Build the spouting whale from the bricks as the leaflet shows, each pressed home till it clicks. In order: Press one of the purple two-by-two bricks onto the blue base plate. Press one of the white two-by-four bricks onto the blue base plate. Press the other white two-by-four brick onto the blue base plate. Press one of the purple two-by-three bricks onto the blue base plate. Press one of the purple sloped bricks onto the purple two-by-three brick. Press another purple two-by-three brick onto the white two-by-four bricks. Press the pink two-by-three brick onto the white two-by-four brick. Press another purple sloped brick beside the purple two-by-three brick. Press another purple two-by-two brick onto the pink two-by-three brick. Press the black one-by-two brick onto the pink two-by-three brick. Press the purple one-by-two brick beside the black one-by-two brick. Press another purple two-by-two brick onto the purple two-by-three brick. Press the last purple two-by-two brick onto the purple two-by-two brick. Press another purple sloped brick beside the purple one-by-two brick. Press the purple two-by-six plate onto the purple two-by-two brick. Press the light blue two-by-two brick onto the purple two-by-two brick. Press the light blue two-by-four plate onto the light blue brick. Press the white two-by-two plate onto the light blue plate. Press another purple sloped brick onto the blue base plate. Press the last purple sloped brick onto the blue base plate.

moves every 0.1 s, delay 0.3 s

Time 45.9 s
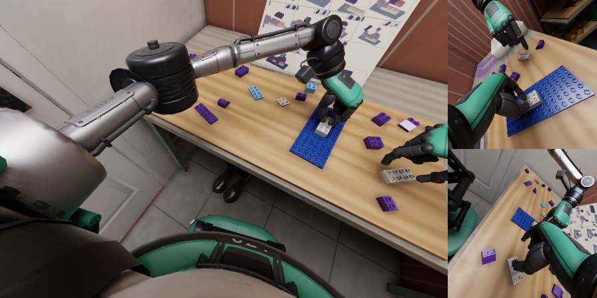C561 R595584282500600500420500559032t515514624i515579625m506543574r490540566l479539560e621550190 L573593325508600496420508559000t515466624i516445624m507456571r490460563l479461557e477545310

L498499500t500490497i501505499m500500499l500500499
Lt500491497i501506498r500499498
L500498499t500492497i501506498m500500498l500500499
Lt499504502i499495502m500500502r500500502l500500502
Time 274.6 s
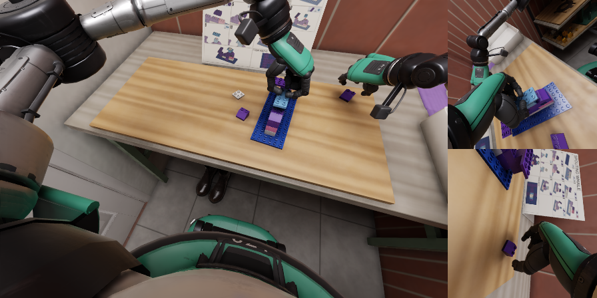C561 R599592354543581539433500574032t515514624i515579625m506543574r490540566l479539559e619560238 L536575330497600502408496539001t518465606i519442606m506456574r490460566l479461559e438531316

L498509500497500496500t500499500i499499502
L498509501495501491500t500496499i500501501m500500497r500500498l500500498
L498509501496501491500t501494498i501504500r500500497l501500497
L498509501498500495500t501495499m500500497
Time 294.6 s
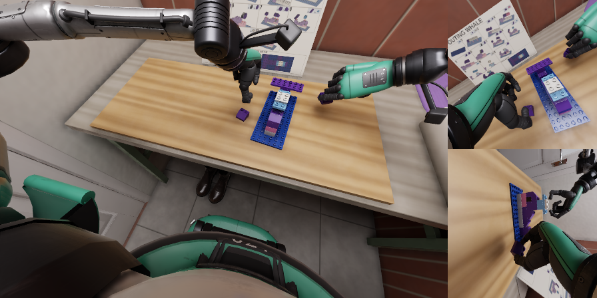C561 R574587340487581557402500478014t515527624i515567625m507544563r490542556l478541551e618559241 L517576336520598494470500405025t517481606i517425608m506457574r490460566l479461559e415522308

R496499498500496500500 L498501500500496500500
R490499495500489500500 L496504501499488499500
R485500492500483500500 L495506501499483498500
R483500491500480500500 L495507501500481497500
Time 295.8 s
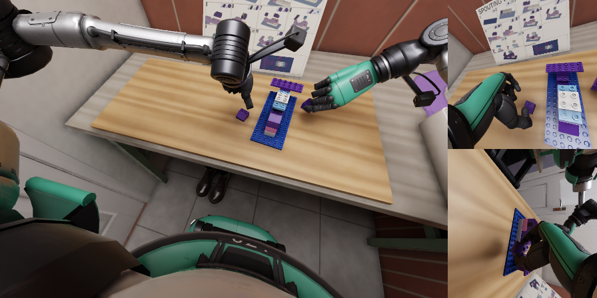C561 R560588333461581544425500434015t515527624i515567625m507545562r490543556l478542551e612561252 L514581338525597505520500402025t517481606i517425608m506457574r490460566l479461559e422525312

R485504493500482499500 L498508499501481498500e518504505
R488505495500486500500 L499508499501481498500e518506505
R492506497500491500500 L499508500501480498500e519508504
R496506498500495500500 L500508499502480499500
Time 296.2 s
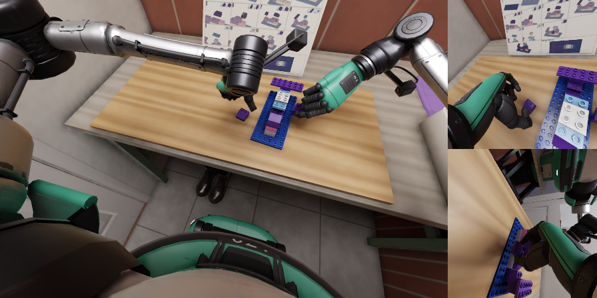C561 R552588329450581531447499415015t515527624i515567625m507545562r490543556l478542551e607560259 L513584338526596514546500411025t517481606i517425608m506457574r490460566l479461559e428527314

R499505499 L500507499502483499500
R500505499 L500509499501486499500
R500503500 L500507500501490499500
R500502500 L500505500500494499500
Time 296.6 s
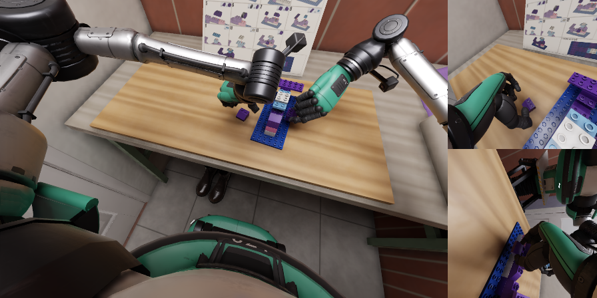C561 R548591328446581524460500408015t515527624i515567625m507545562r490543556l478542551e604560262 L512588338523595523569500428025t517481606i517425608m506457574r490460566l479461559e436530316

R500502500 L499502500500497500500
hold
L500500499
hold
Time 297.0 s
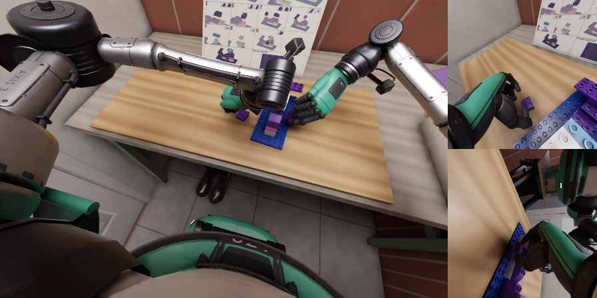C561 R548592328446581523460500408015t515527624i515567625m507545562r490543556l478542551e603561262 L512591338521594527579500439025t517481606i517425608m506457574r490460566l479461559e440534316

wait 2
Lt500501501i500499502
Lt501505508i499493510
Lt503515516i498481516
Lt499524515i499476513
Lt498524507i500483505
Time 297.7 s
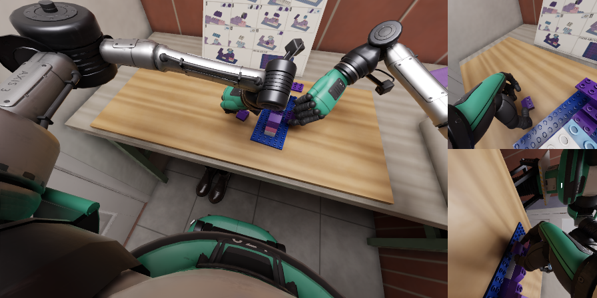C561 R548593328446581523460500408015t515527624i515567625m507545562r490543556l478542551e603561262 L512591338520594527580500440028t517483609i516422612m506457574r490460566l479461559e441534316

Li501490499
Lt498506499
R500500499500499500500 Lt499503499
hold
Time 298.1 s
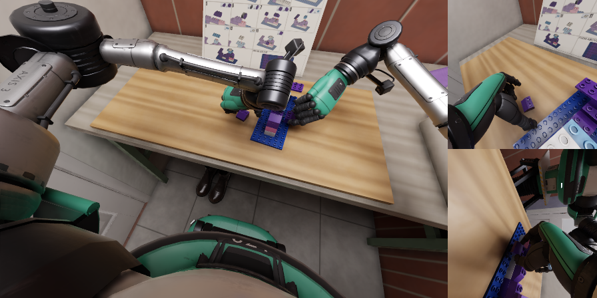C561 R548593328446581523460500408015t515527624i515567625m507545562r490543556l478542551e603561262 L512591338520594527580500440065t516508624i515398625m506457574r490460566l479461559e441534316

Lt500501500
hold
hold
hold
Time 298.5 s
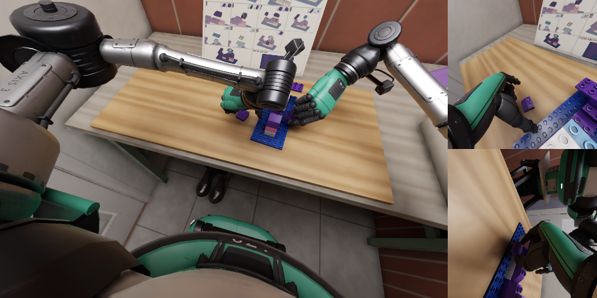C561 R548593327445581523461500408015t515527624i515567625m507545562r490543556l478542551e603561262 L512591338520594527580500440072t515513623i515394624m506457574r490460566l479461559e441534316

R497501501 Lt500497501i500508502
R494503501499499500500 Lt500491502i500514502
R493504501499499501500 Lt500489501i500516501
R493504501 Lt500488501i500511500
R495504501 Lt500490500i500503500
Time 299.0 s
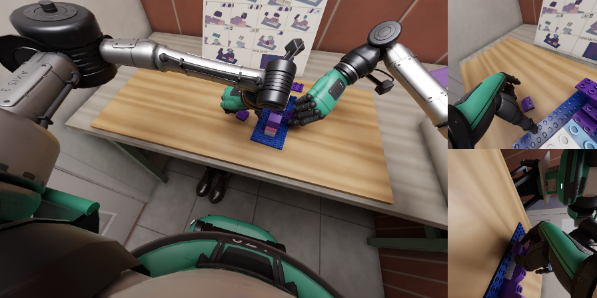C561 R548593328445581523461500408015t515527624i515567625m507545562r490543556l478542551e603561263 L512591338520594527580500440070t515512623i515397624m506457574r490460566l479461559e441534316

R498505500 Lt500490500i500504500
R499505500 Lt500499500i500504500
R499505500 Lt500493500i500512499m501500498r500500498l500500498
R499504500 Lt500498500i500501500m501500500r499500500l501500500
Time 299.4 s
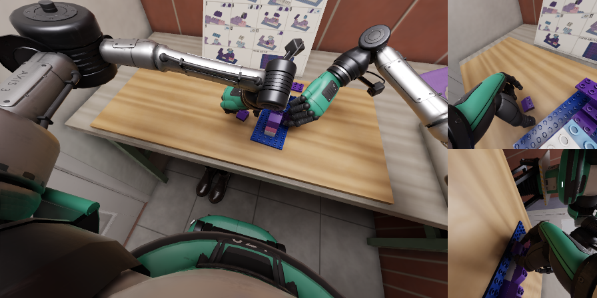C561 R546595328445580522462498408015t515527624i515567625m507545562r490543556l478542551e601562264 L512591338520594527580500440048t515497625i515413626m506457574r490460566l479461559e441534316

R499504500 Ll500500501
Lt500499499r500500501l500500501
hold
Lt500499500
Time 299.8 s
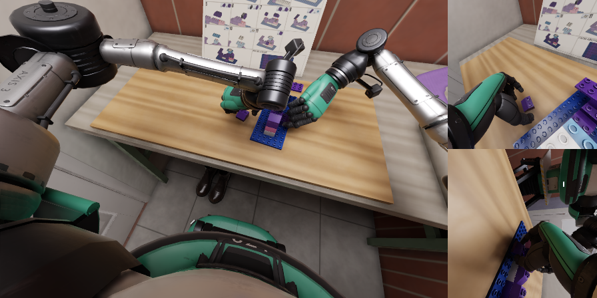C561 R546596328444580522462499408015t514527624i515567625m507545562r490543556l478542551e601563264 L512591338520594527580500440037t515491625i515419625m507457574r490460566l479461559e441534316

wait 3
Lt500498500i500502500
hold
R499504500 Lt500491499i500509499m500500498r500500498l500500499
Lt500497500i500503500m499500500r499500500l501500500
Lt500492499i500508499m499500500r500500499l500500499
Lt500502500i500498500m500500501r500500501l500500501
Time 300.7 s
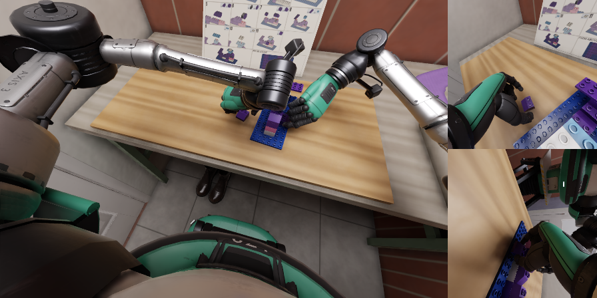C561 R546596328444580522462499408015t514527624i515567625m507545562r490543556l478542551e601563264 L512591338520594527580500440035t515488625i515418626m507457574r490460566l479461560e441534316

hold
hold
hold
hold
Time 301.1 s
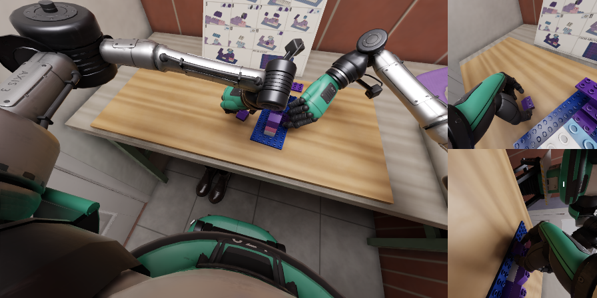C561 R546596328444580522462499408015t514527624i515567625m507545562r490543556l478542551e601563264 L512591338520594527580500440028t515483624i515423625m506457574r490460566l478461559e441534316

R499500500
R499497500499500499500
R499496501499500497500
R499497501499501495500
R499499500499501496500
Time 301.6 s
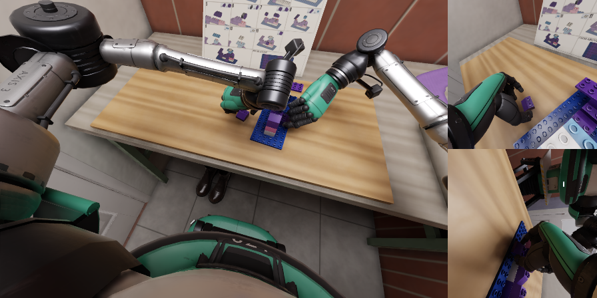C561 R546596328444580522462498408015t514526624i515567625m507545562r490543556l478542551e601563264 L512591338520594527580500440031t515485624i515421625m506457574r490460566l478461560e441534316

R500501500
R500502500
R500504500
hold
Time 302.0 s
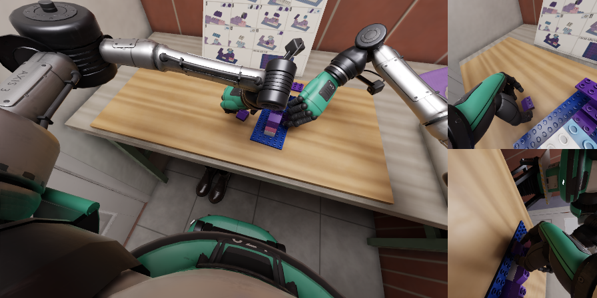C561 R546595328449583521461499408015t514526624i515567625m507545562r490543556l478542551e601562265 L512591338520594527580500440031t515485624i515421625m506457574r490460566l478461560e441534316

R500504499
hold
hold
hold
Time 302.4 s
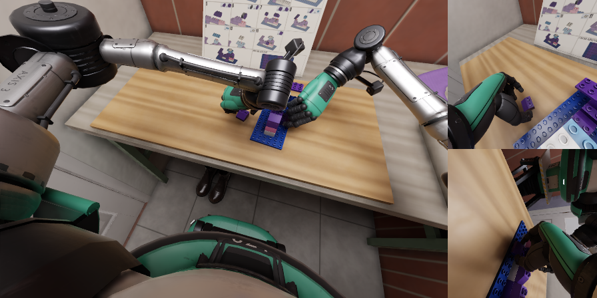C561 R546596328449583521461499408015t514526624i515567625m507545562r490543556l478542551e601562265 L512591338520594527580500440031t515485624i515421625m506457574r490460566l478461560e441534316

R500500500
R500498500
R500498499
R500498499499500499500
R500499499
R500501500t503521494
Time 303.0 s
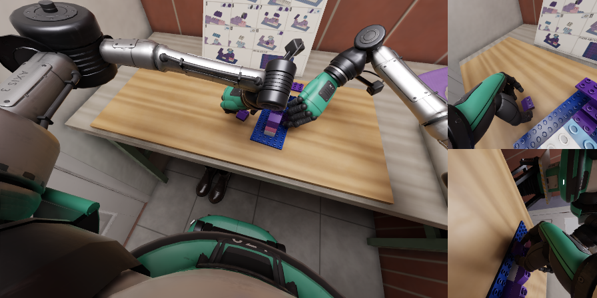C561 R546596328449583521461499408015t514526624i515567625m507545562r490543556l478542551e601562265 L512591338520594527580500440031t515485624i515421625m506457574r490460566l478461560e441534316

R500503500
R500504500
R500504499
hold
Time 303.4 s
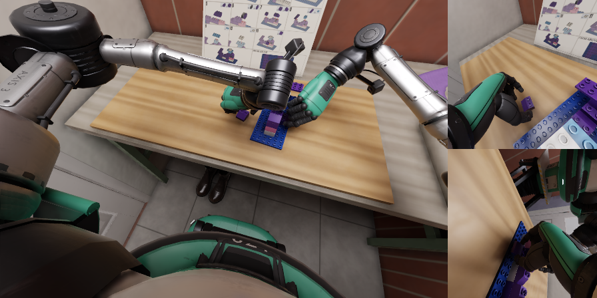C561 R546596328449584520461498408015t514526624i515567625m507545562r490543556l478542551e600562265 L512591338520594527580500440031t515485624i515421625m506457574r490460566l478461560e441534316

R501503500
hold
R500503500
hold
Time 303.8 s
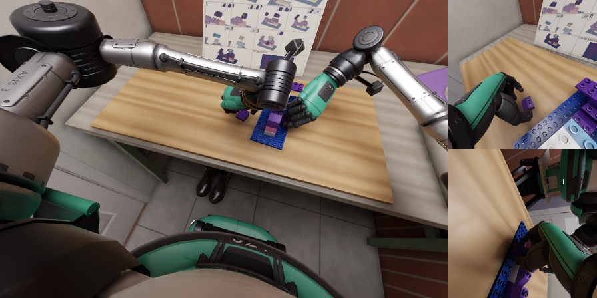C561 R546596328449584520461498408015t514526624i515567625m507545562r490543556l478542551e601562265 L512591338520594527580500440031t515485624i515421625m506457574r490460566l478461560e441534316

hold
R500506500t504523493i504477492
R500509500
R501512500t505523493i504476492
R501512500
R500512500
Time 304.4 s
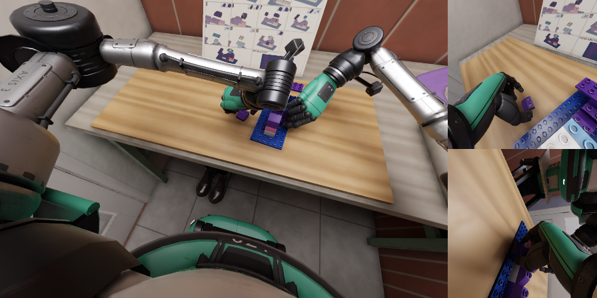C561 R546597328449584520461498408015t513527624i515567625m507545562r490543556l478542551e600562265 L512591338520594527580500440031t515485624i515421625m506457574r490460566l478461560e441534316

hold
R500506500t505524493i504477492
R500502500
R500502500
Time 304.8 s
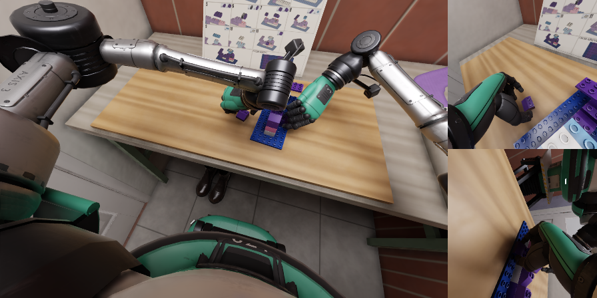C561 R546598328449583521461499408015t513526624i515567625m507545562r490543556l478542551e600563265 L512591338520594527580500440031t515485624i515421625m506457574r490460566l478461560e441534317

R500502500
hold
hold
R500502500t503518495i503482495 L500505501t500497500i500502500
R500501500t501506499i501494499 L499510501500500499500t500495500i500505500
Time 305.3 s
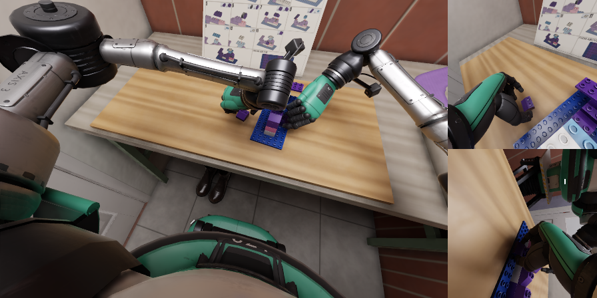C561 R546598328449584520461498408015t513526624i515567625m507545562r490543556l478542551e600563265 L512591338520594527580500440031t515485624i515421625m506457574r490460566l478461560e441534316

Rt500499500i500501500 L499515501t500495500
R500500500t500499500i500501500 L500516500t500496500i500504500
Rt500498500i500501500 L500511500t500496500i500504500
R500498500t500498500i500502500 Li500504500
R501494499t501494500i500505500m500499502r500499501l500499501 Lt500497500i500504500
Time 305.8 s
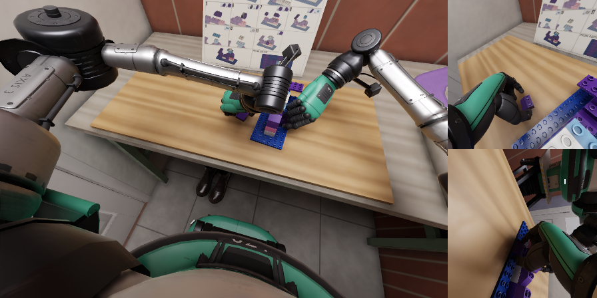C561 R546598328449584520461498408017t513525624i515568625m507545562r490543556l478542551e600563265 L512595338521594527580500440025t515481624i515425625m506457574r490460566l478461560e440536316

R503488498t501491500i500510500m500499506r500499502l500500503 Lt500496500i500504500
R503477494499500498500t501492500i500508500r500500505l500499504 Li500504500
R501469489498500496500t501495500m500500506r500499504l501498506e511486499 L500498500500501500500t500496500i500504500
R500473475497500492500t501498500m500500506r500498506l501498504e519480493 L500494500500504500500i500504499l500500499e497492501
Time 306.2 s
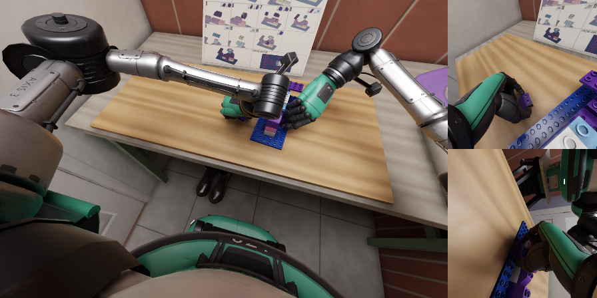C561 R546597328449584520461498408021t513522624i515571625m507545563r490542556l478542551e600562265 L512598338521594527580500440019t515477624i515430625m506457574r490460566l478461560e441537316

R501483461495500488500m500499505r500499505l501500502e522484485 L501490500500509500500t500488497i501511497m500500498r500500497l501500498
R502489453493500486500r500500504l500500502e520489482 L502488499500514500500t501480494i502519494m500500497l501500497
R502492451493500485500r500500502e517491483 L503488499500518500500t502479494i503520494m500500497r500500497
R501493451493500485500e518485484 L503489500500520500500t502479493i503521493m500500497r500500497l501500497
